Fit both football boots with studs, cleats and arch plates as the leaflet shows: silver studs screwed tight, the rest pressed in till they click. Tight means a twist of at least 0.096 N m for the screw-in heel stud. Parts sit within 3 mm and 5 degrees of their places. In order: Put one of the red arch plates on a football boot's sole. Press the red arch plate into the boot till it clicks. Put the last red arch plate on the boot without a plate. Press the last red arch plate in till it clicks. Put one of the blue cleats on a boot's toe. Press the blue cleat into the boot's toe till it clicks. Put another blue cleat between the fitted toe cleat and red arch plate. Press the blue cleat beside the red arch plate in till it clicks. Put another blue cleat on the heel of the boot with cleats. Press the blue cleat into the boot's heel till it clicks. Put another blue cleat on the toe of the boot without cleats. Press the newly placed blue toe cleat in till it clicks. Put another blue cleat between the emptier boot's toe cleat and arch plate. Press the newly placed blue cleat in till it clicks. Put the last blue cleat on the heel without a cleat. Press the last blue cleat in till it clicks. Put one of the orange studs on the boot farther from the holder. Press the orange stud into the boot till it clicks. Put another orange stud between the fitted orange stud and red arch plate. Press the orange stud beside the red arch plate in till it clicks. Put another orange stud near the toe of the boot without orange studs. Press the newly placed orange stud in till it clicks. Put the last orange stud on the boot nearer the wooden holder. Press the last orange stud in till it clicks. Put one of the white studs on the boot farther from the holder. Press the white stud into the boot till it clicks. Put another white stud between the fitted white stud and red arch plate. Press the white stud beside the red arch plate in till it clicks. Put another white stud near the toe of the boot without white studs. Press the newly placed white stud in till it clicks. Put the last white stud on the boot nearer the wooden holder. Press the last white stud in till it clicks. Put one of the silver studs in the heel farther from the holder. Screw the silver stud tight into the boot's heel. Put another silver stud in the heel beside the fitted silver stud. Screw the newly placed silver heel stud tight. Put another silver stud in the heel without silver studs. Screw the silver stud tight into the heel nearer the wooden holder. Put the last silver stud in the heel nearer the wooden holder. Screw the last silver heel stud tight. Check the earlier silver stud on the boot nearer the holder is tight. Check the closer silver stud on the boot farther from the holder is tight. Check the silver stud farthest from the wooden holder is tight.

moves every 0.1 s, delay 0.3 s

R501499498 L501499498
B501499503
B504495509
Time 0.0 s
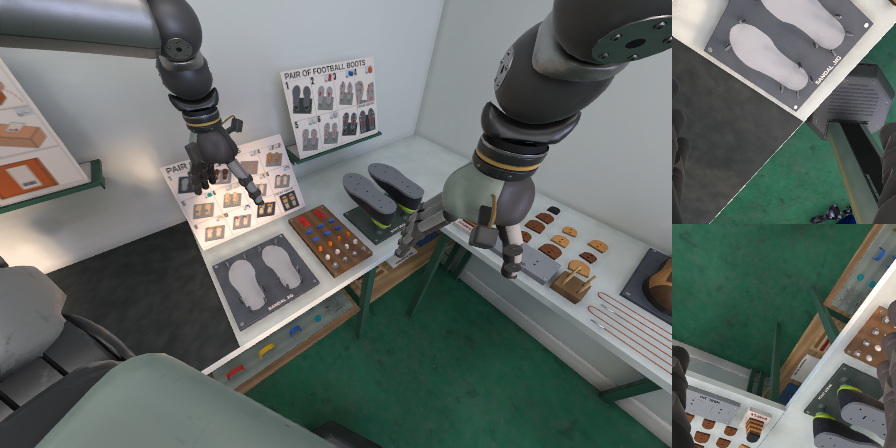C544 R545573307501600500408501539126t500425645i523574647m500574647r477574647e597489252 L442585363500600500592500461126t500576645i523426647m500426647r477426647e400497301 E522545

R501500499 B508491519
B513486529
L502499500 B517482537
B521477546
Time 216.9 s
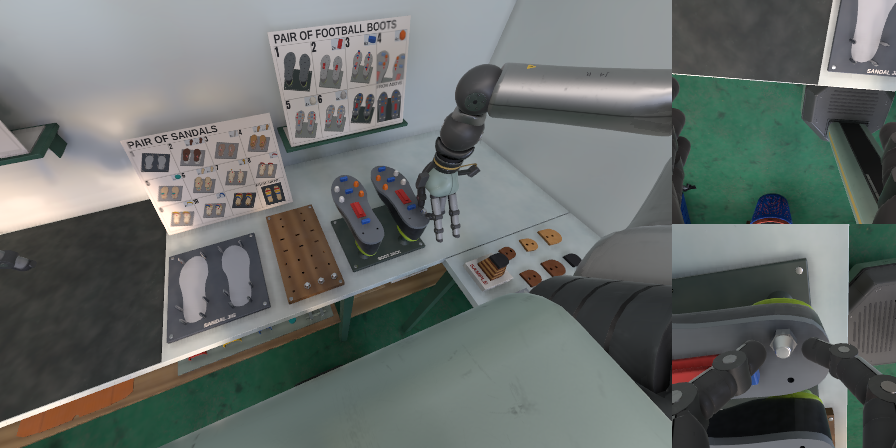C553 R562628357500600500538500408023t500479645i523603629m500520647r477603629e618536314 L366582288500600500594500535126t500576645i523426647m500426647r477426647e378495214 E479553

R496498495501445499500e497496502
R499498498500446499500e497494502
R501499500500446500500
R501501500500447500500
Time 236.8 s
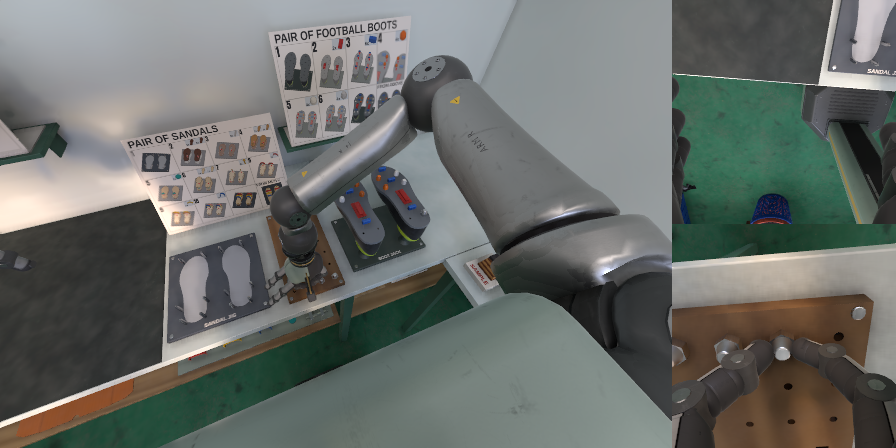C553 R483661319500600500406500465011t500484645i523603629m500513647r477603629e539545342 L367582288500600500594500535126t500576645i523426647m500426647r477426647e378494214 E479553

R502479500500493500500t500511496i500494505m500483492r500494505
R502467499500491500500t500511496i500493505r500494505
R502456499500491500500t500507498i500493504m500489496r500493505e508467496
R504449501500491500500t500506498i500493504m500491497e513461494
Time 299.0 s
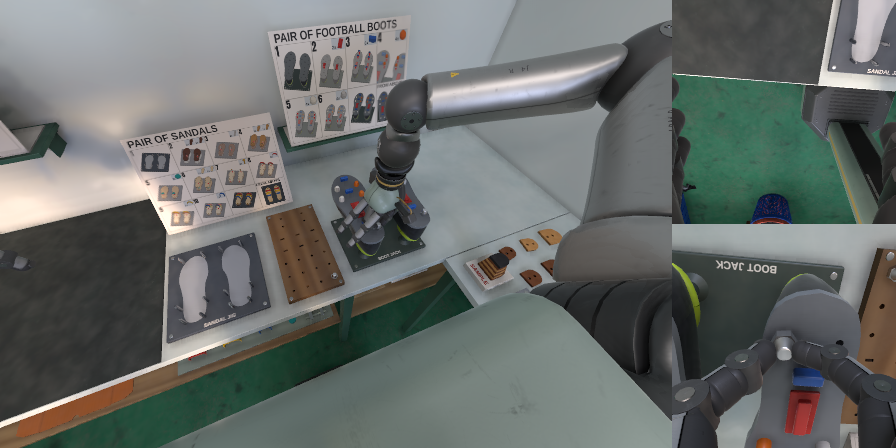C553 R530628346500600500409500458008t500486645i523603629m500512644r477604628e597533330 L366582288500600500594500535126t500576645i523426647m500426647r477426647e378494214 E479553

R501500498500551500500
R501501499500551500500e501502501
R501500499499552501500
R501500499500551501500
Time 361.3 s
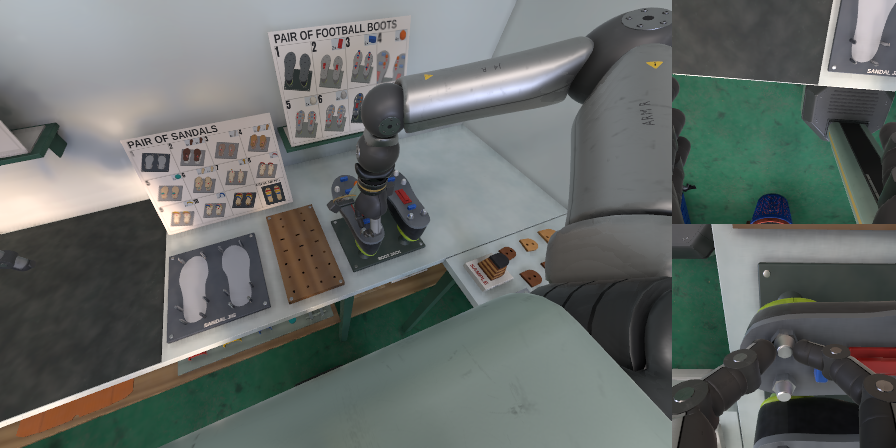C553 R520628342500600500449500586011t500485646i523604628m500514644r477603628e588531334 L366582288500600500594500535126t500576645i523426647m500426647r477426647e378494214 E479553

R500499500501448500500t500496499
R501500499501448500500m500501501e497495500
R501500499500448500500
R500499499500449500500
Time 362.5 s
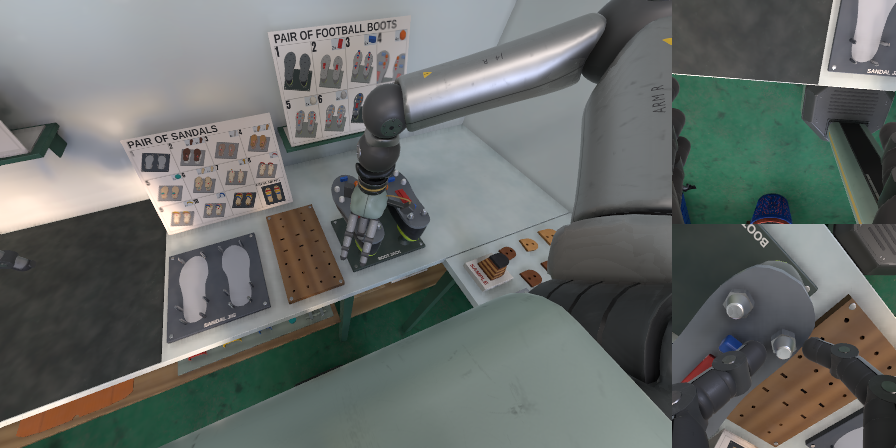C553 R520628342500600499467499406024t500479644i523603629m500520647r477603629e586524333 L366582288500600500594500535126t500576645i523426647m500426647r477426647e378494214 E479553

R501500500500448500500e501503501
R501499499501449500500
R501499498501448500500
R501499499500448500500
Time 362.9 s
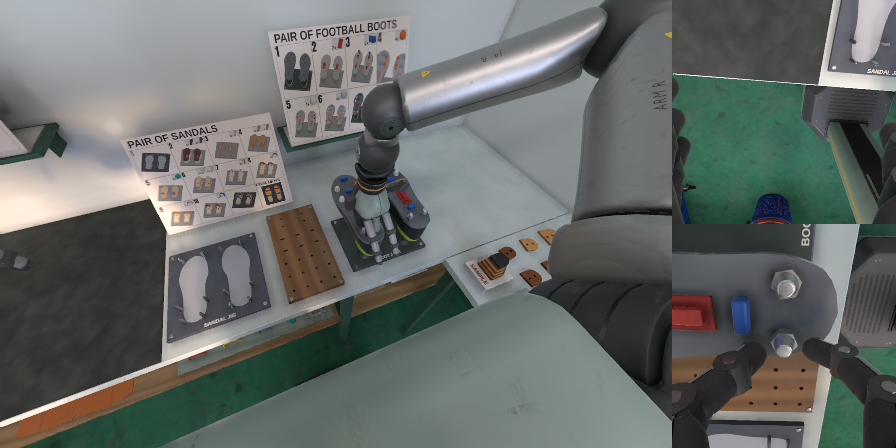C553 R520628342500600500545500411024t500479645i523603629m500520647r477603629e585522332 L366582288500600500594500535126t500576645i523426647m500426647r477426647e378494214 E479553

R501500499500448500500
R501500499501448500500e501505502
R501499499501448500500
R501499499500448500500
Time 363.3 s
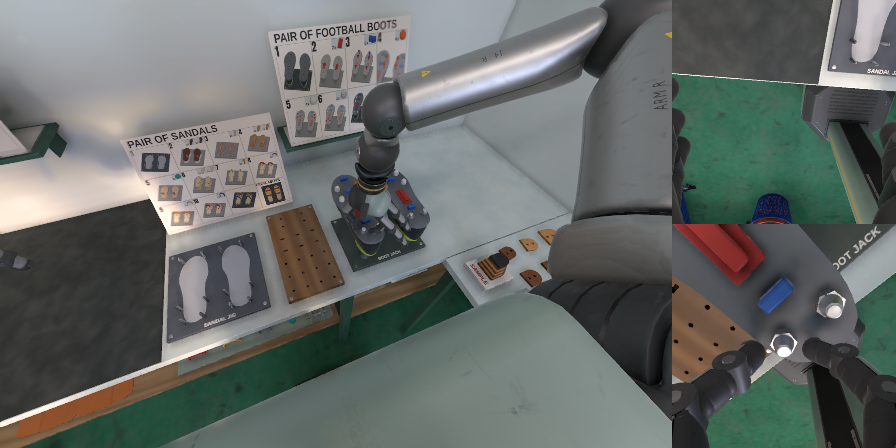C553 R520628342500600500595500468024t500478645i523603629m500520647r477603629e585522332 L366582288500600500594500535126t500576645i523426647m500426647r477426647e378494214 E479553

R500499500500447500500
R500499499501449500500e496493499
R501500499501450500500
R501502499500462500500
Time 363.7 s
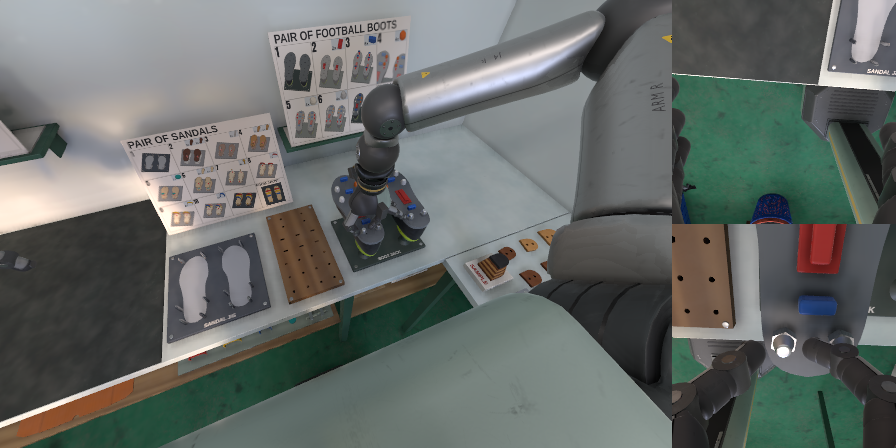C553 R520628342500600500584500554024t500478645i523603629m500520647r477603629e586523333 L366582288500600500594500535126t500576645i523426647m500426647r477426647e378495214 E479553

R501504499500476500500
R501503499500488500500
hold
hold
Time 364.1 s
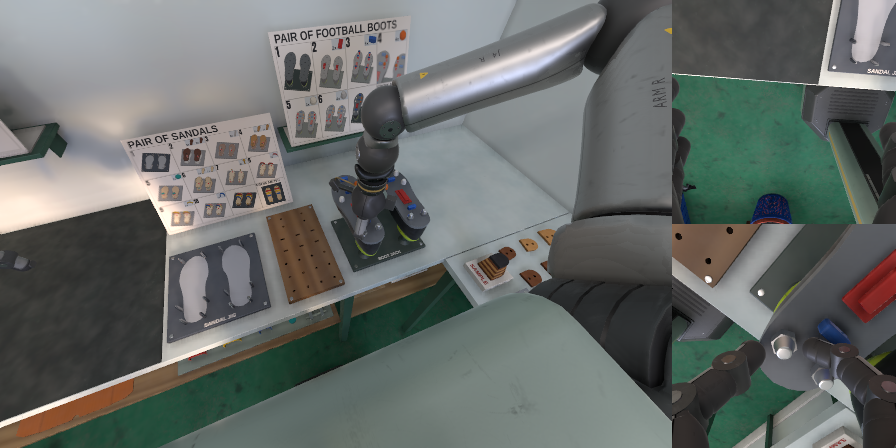C553 R520629342500600500534500594024t500478645i523603629m500520647r477603629e585521332 L367582288500600500594500535126t500576645i523426647m500426647r477426647e378495214 E479553

Rt500507500i500501499m500499500r500501499
Rm500486495
hold
hold
Rt500502500m500492497
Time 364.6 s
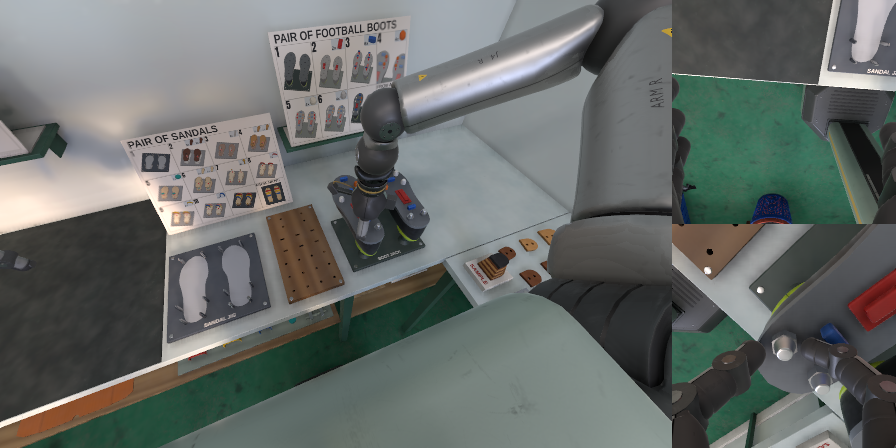C553 R520629342501600500528500596022t500479645i523603629m500519646r477603629e584522333 L366582288500600500594500535126t500576645i523426647m500426647r477426647e378495214 E479553

Rt500504499
Rt500505499
Rt500506498
Rt500507498
Rt500507498
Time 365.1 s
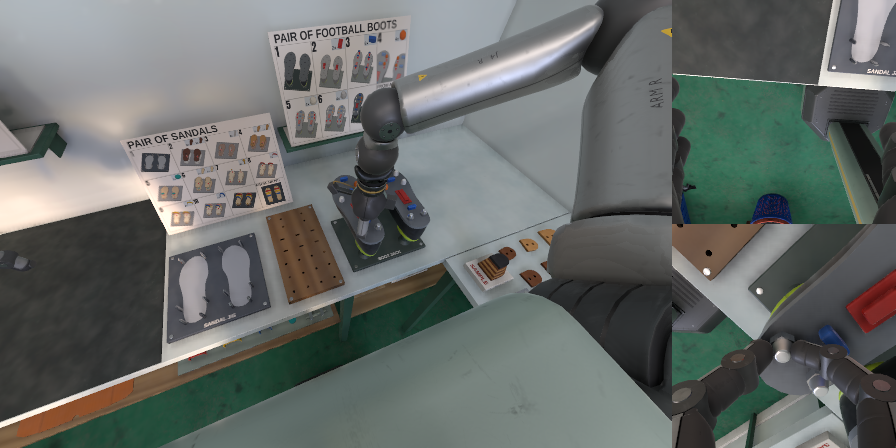C553 R520629342500600500529500596010t500484645i523604628m500512644r477603628e584522332 L366582288500600500594500535126t500576645i523426647m500426647r477426647e378494214 E479553

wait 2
R501500499500521500500e500502501
R501500499500543500500
R501500499500551501500e502505501
R501500499500551501500
R501500499499550500500
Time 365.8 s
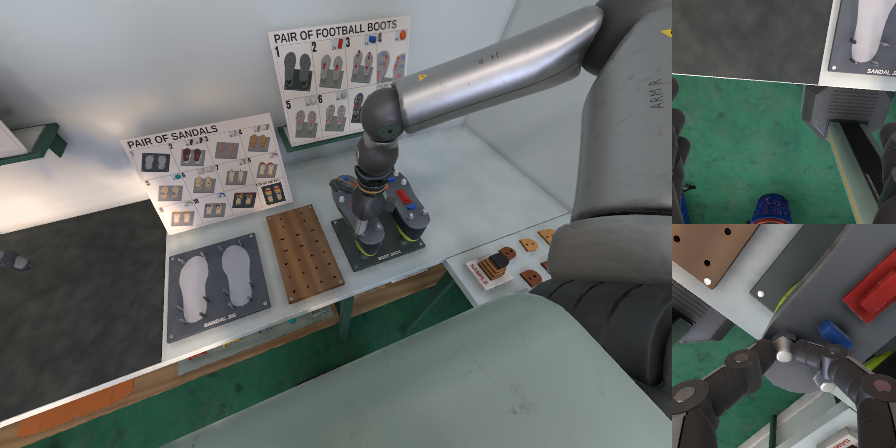C553 R520629342501600500549500587009t500486645i523604628m500512644r477603628e584522332 L366582288500600500594500535126t500576645i523426647m500426647r477426647e378494214 E479553

R501500499499551500500
R501500499500551500500e500504501
R501500499500551500500
R501500499499551500500
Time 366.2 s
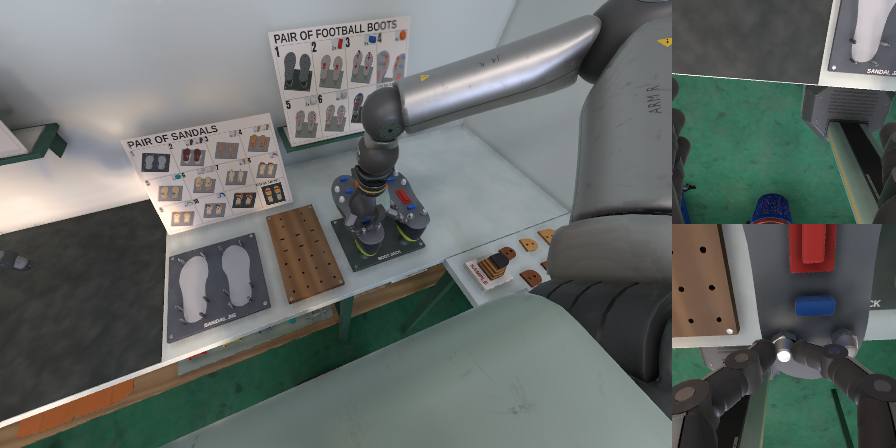C553 R520629342500600500596500528009t500486645i523604628m500512644r477603628e586524333 L366582288500600500594500535126t500576645i523426647m500426647r477426647e378495214 E479553

R501500499499550500500e500505502
R501500499500551500500
R501500499500551500500
R501500499500551500500e502504501
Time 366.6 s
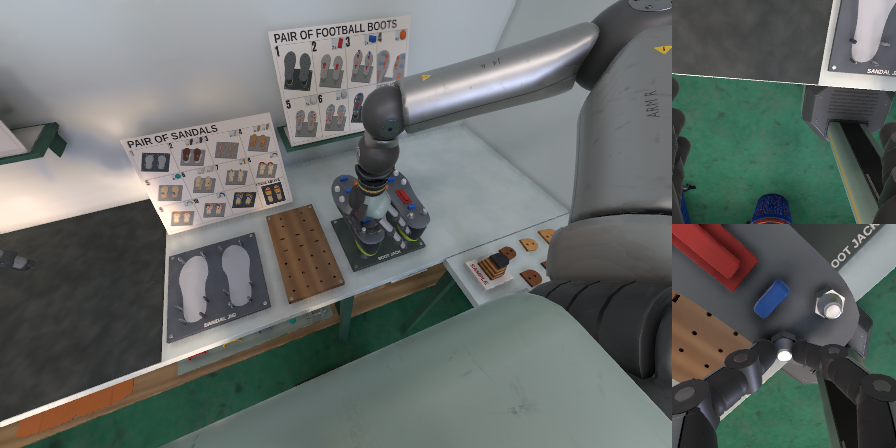C553 R520629342500600500588500452009t500486645i523604628m500512644r477603628e587527333 L366582288500600500594500535126t500576645i523426647m500426647r477426647e378494214 E479553

R501500499500550500500
R501500499499551500500
R501500499499551501500e499505501
R501500499500550500500t500499500
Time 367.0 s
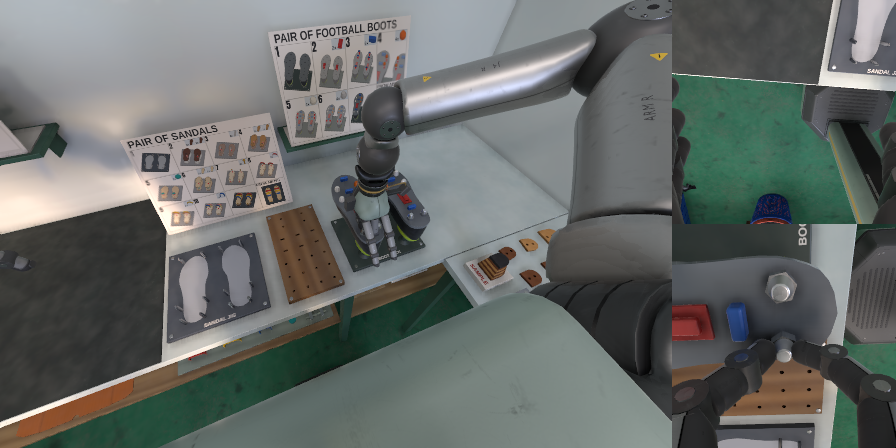C553 R520629342500600500538500408009t500486645i523604628m500512644r477603628e587529334 L367582288500600500594500535126t500576645i523426647m500426647r477426647e378495214 E479553

R501500499500550500500t500499499
R501500499499552500500t500499499e500505501
R501500500499550500500t500500498
R501500500500550500500t500502498e498495500
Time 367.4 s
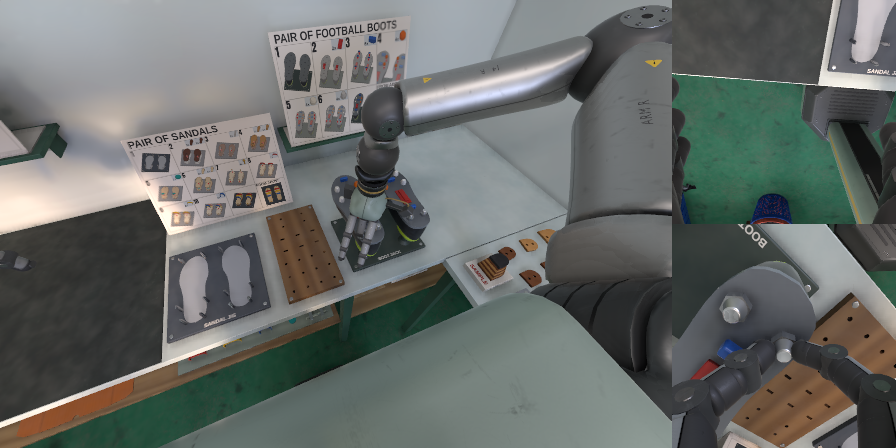C553 R520629342500600500454500411009t500485645i523604628m500512644r477603628e588531334 L366582288500600500594500535126t500576645i523426647m500426647r477426647e378495214 E479553

R501499500500551500500t500503498e499491499
R502499500500551500500
R502500500500550500500
R502500500500551500500e501503501
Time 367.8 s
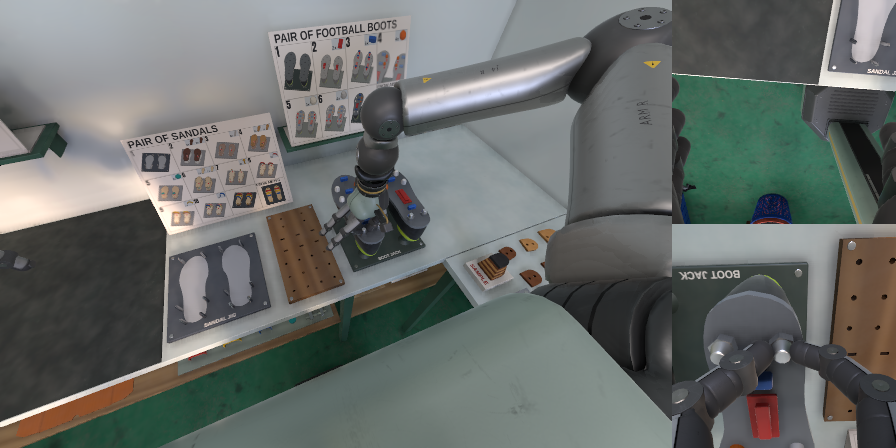C553 R520629342500600500405500470009t500484644i523604628m500511644r477603628e588531334 L366582288500600500594500535126t500576645i523426647m500426647r477426647e378494214 E479553

R502500500500548500500
R502500499500529500500
R502500499500510500500
hold
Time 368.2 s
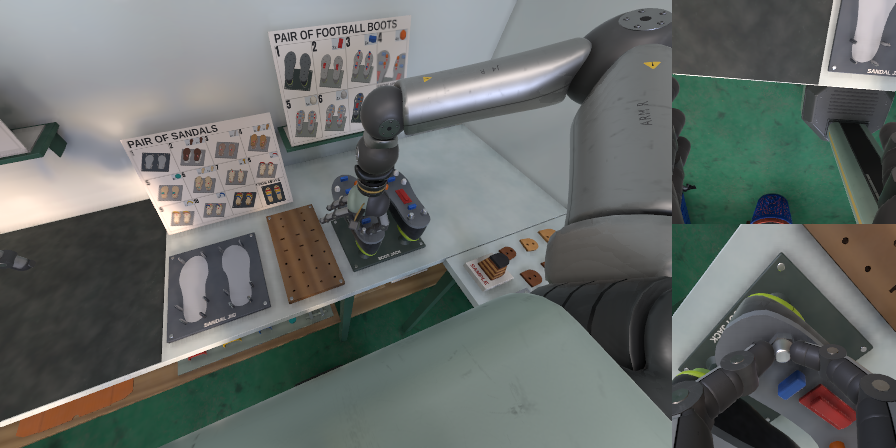C553 R520629342500600500410500545009t500485644i523604628m500511644r477603628e588531334 L366582288500600500594500535126t500576645i523426647m500426647r477426647e378494214 E479553

hold
Rt500501501m500495498
Rt500500501m500498499
R502499499t500499500m500501500
R502494499e500494499
R502489499e501487497
R501487499e500487497
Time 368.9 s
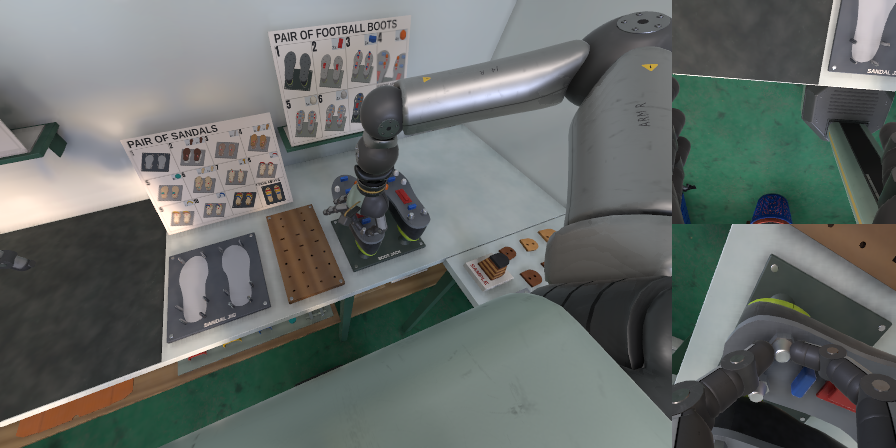C553 R520629342500600500420500560009t500485644i523604628m500511644r477603628e588532334 L367582288500600500594500535126t500576645i523426647m500426647r477426647e378494214 E479553

R500488499t500498500m500502501e499490498
Rt500497501i500499501m500504502r500499501e499493498
Rm500505502
R501499499
